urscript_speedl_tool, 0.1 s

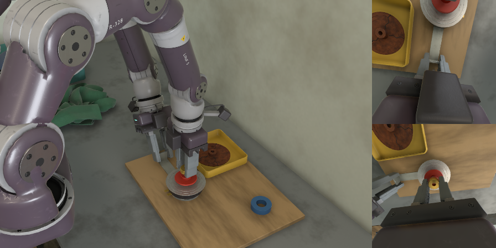R 8 697 787, 0 100 1, 53 1 -85, 27. L -53 751 894, 22 88 -41, -87 -1 -49, 26. Base. Camera 786, 1 59 81, 100 -1 0

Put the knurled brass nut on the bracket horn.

speedl(in_tool([-0.004, -0.007, 0.020, 0.00, 0.00, 0.00]), a=5) # right
rq_move(255) # right
speedl(in_tool([0.000, 0.000, 0.000, 0.00, 0.00, 0.00]), a=5) # left
rq_move(254) # left
set_base([0.000, 0.000, 0.00])
